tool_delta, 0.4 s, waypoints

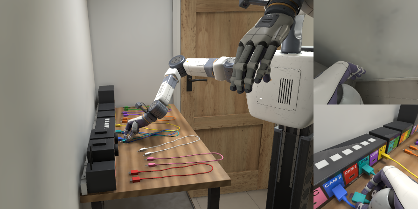R -163 535 1201, -47 82 -33, -58 0 82, 8, tips 18 28 124, 16 59 125, 6 43 73, -10 40 65, -21 39 59. L 200 118 546, 0 100 0, 77 0 64, 96, tips 15 12 123, 21 -106 124, 4 -106 125, -13 -107 122, -28 -104 102. Base. Camera 551, -1 29 96, 100 2 0

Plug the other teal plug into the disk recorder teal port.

R499499458497500504492t501532488i506472486m500500496r500500496l501500496 L501500500 B500500500
